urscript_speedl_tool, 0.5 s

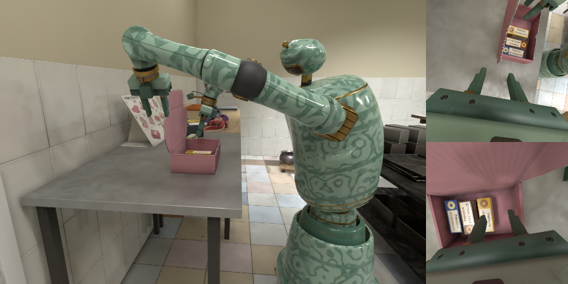R -60 208 1005, -31 95 1, 1 0 100, 47. L -174 91 738, 6 88 47, 99 -1 -12, 46. Base. Camera 1131, 0 25 97, 100 0 0

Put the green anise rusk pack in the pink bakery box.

speedl(in_tool([0.001, 0.244, -0.009, 0.28, -0.01, -0.84]), a=5) # right
rq_move(146) # right
speedl(in_tool([0.006, 0.002, 0.018, 0.00, 0.00, 0.00]), a=5) # left
rq_move(148) # left
set_base([0.000, 0.000, 0.000])
